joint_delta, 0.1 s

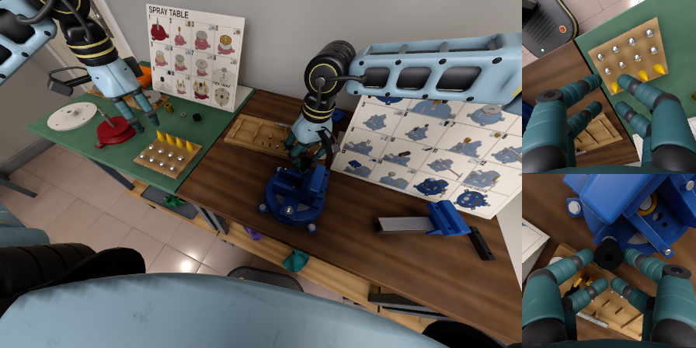R joints 119 21 -113 99 -64 76 130, 442 -40 91, 0 0 -100, -49 87 0, 31, tips 18 -24 130, 19 23 130, -19 9 126, -19 -9 126. L joints 106 76 -81 111 -77 112 89, 400 350 181, 0 0 -100, 62 79 0, 16, tips 19 17 131, 19 -16 131, -19 -16 131, -19 16 131. Torso joints 616. Base. Camera 123 15 454, 55 10 -83, 19 -98 0

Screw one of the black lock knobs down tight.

R467505543511469525195495t500502502i500496501m500510505r500489505 Lt500499500i500500500m500500500r500500500 B500500500
